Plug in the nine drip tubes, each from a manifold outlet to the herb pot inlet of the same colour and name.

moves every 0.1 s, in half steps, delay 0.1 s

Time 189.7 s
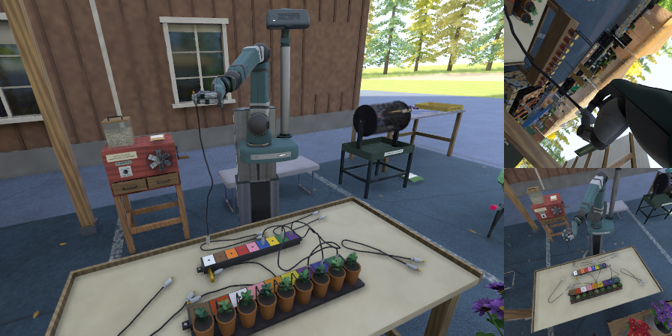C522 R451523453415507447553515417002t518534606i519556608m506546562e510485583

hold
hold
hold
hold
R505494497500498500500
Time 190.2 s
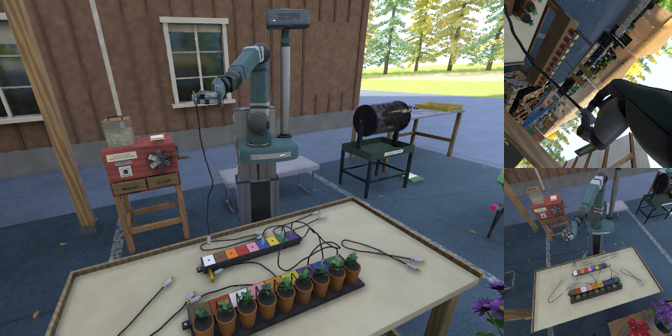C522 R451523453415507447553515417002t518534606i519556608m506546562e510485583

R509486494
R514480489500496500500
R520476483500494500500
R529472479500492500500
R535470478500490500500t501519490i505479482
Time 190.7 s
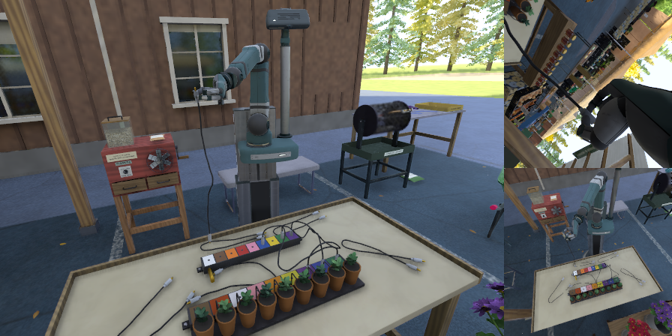C522 R453520451417507445555514418002t518534606i519556608m506546562e509485583

R543470478500488500500
R554472476500486500500
R564470476500484500500
R574470476500482500500
R588470476500480500500
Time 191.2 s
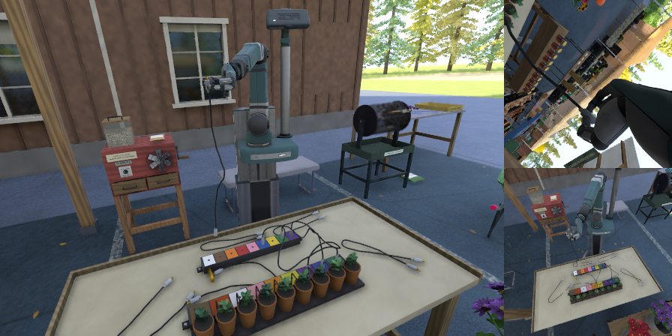C522 R465512444423507437564515424002t517535606i519556608m506546562e508485584

R599470474500476500500
R612470477500474500500
R624470481498472500500
R636472490500468500500
R645476496500468500500
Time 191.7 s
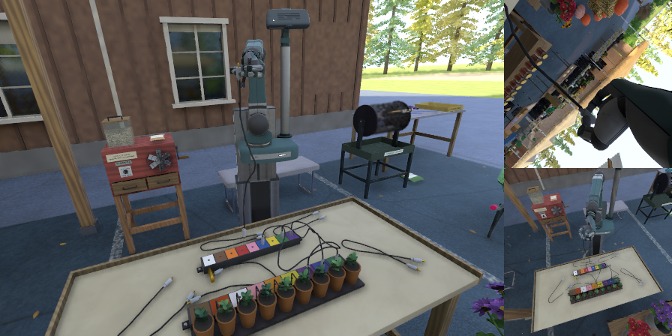C522 R492504438438506422578515439002t517535606i519556608m506546562e505485584

R655484508500466500500
R661490519500464500500
R663496532500462500500
R665500540500462500500
R660506549500462500500
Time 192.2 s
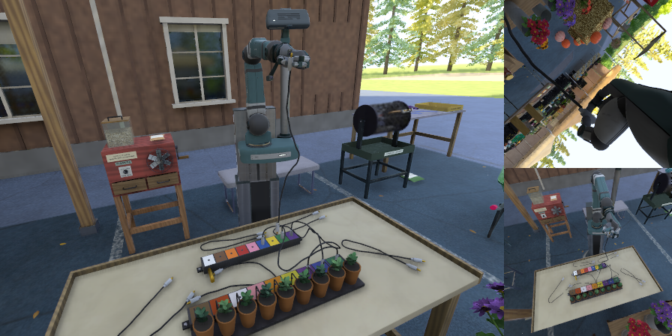C522 R531500440464506407592515465002t517535606i519556608m506546562e500485584

R654510558500462498500
R644518567500464498500
R633526573500466500500
R620534576500468500500
R607538576500470500500
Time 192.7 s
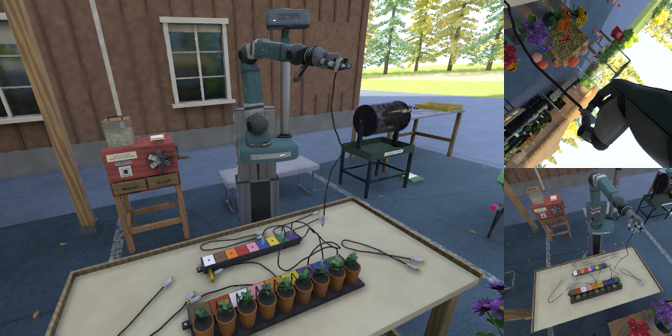C522 R568503454494506400599514495002t517535606i519556608m506546562e495485581

R593538575500472500500
R580538573500476500500t503519491i505479481
R566538570500478500500
R555538564500480500500
R552536549500484500500
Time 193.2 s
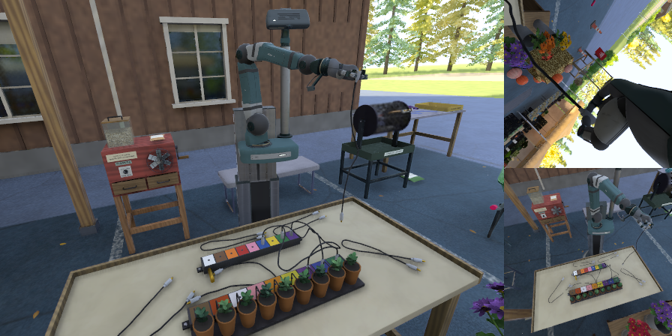C522 R591513472516506401598515517002t517534606i519556608m506546562e493485579

R552536535502486500500
R548538528502488500500
R536540523500490500500
R521548518500494498500
R506558509505498497500
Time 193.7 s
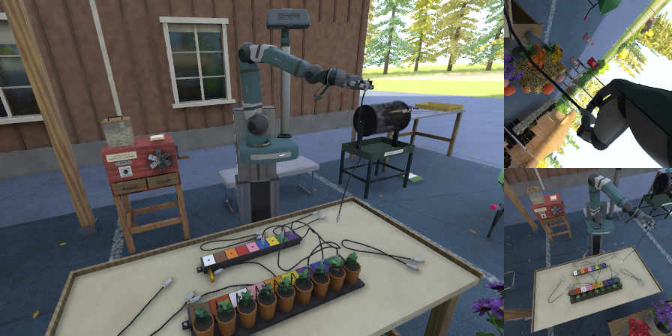C522 R603523481527507404595515527002t517534606i519556608m506546562e495484575

R483572493512506492500
R459580478519514487500
R434584465531522477500
R417584453541530467500
R410584450549536459500
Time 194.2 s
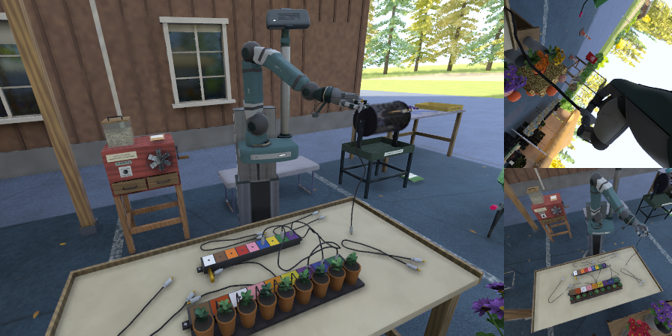C522 R596542478520517404598501521002t517534606i519556608m506546562e500484572

R410584450552538453500
R412584450553540447500
R415584453551540445500
R420582452550540441500
R422582450547542438500
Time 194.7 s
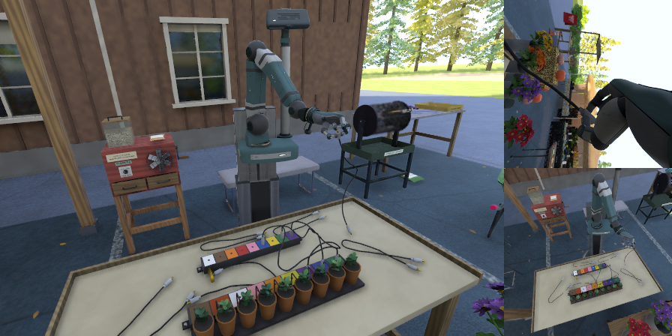C522 R574565467506554416589458480002t517534606i519556608m506546562e506484565

R422582448545542437500
R425584447541542437500
R428586443537542434500
R430586442534542431500
R433588438532542431500
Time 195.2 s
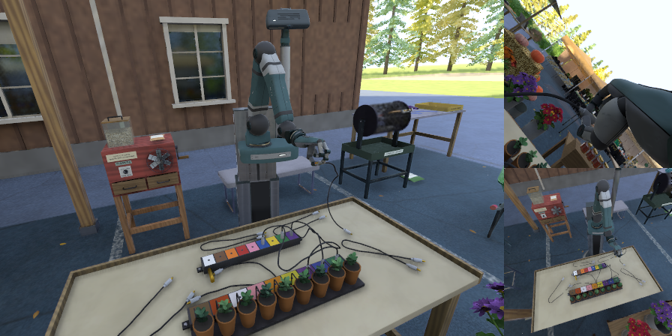C522 R557588456519577439540437434002t517534606i519556608m506546562e515488544

R433588438530542430500
R435584436526540428500
R437578437524540427500
R438568439522540427500
R438554441520538427500
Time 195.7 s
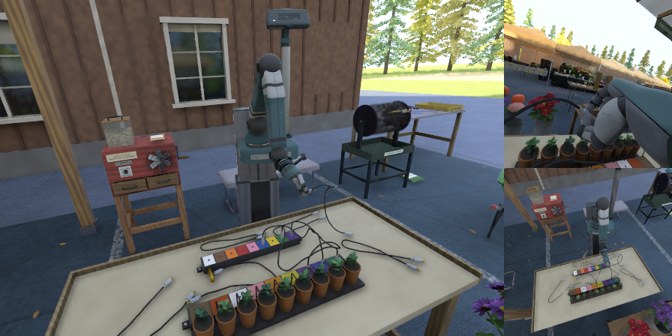C522 R542609441547570447474453415002t517534606i519556608m506546562e516503516

R444544444516536430500
R449538449512532437500
R461546462510524451500
R471558472507518465500
R483578484504510480500
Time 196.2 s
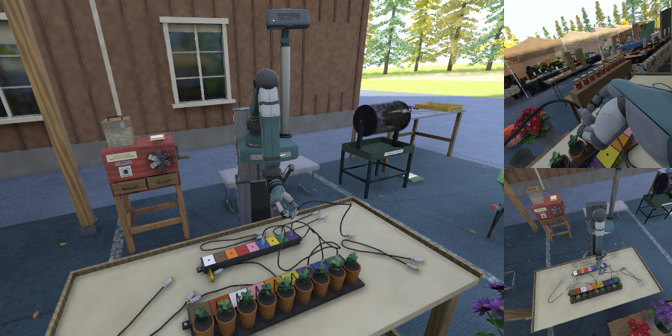C522 R531621427564545438434493425002t517534606i519556608m506546562e512516502

R489592494t503515494i505481484
R494600499t502511497i504484487m500500499
R496600497t502507498i503488490
R498596491i503488491
R497592485
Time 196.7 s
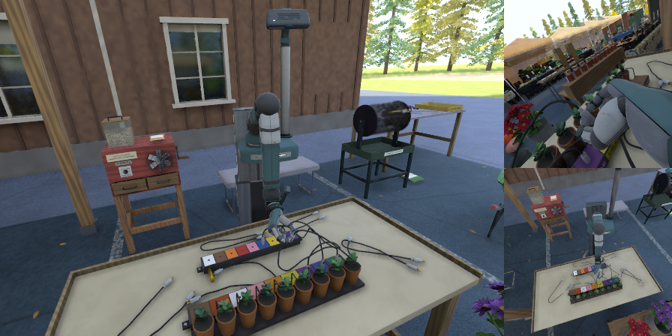C522 R529644425565540436430500428003t518533607i519556608m506546562e513538489

R497582473t500512495i503487490m500500501
R499568463t500517490i503486492
R500550457502500500500t501519488i504484490
R500536457t502520487i504482488
R501520465t503521487i505480485
